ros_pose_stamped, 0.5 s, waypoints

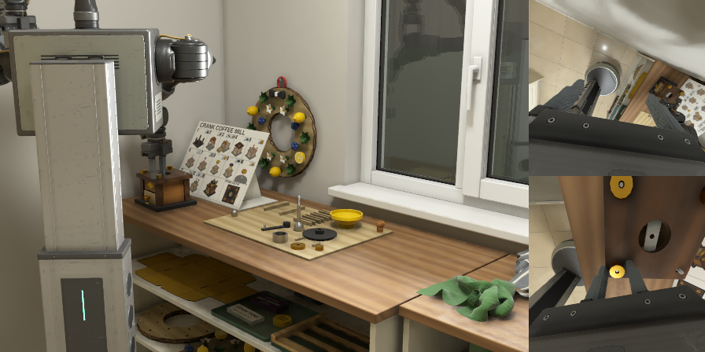R 573 -88 131, 0 0 -100, 80 -60 0, 33. L 409 308 563, -1 0 -100, 79 -61 -1, 110. Base. Camera -1752 -443 666, 97 -1 -23, -1 -100 -1
right_pose: {position: {x: 0.5728, y: -0.0877, z: 0.1314}, orientation: {x: 0.895, y: 0.445, z: 0.000, w: 0.001}}
right_gripper: {position: 0.0332}
left_pose: {position: {x: 0.4089, y: 0.3079, z: 0.5634}, orientation: {x: -0.898, y: -0.439, z: 0.003, w: 0.004}}
left_gripper: {position: 0.1100}
base: {forward: 0.0000, left: 0.0000, turn_left: 0.000}

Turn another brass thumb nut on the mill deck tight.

right_pose: {position: {x: 0.5730, y: -0.0877, z: 0.1309}, orientation: {x: 0.752, y: 0.659, z: 0.000, w: 0.001}}
right_gripper: {position: 0.0192}
left_pose: {position: {x: 0.4088, y: 0.3073, z: 0.5636}, orientation: {x: -0.898, y: -0.439, z: 0.003, w: 0.004}}
